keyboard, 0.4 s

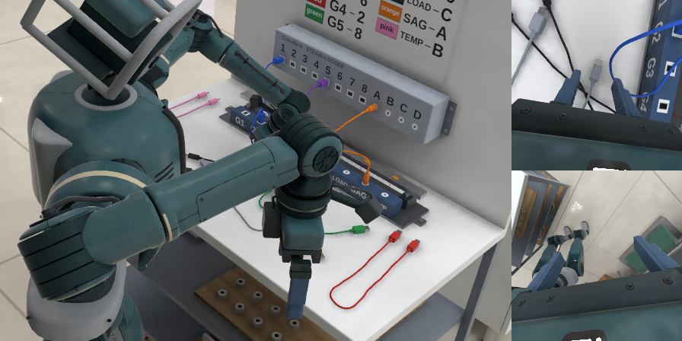R 104 679 749, 0 100 0, 5 0 -100, 110. L 96 1044 1611, -32 87 37, 73 -1 68, 50. Base. Camera 1090, 5 56 82, 100 -8 0

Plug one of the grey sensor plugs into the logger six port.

L> a7 f16 w7 e5 x24
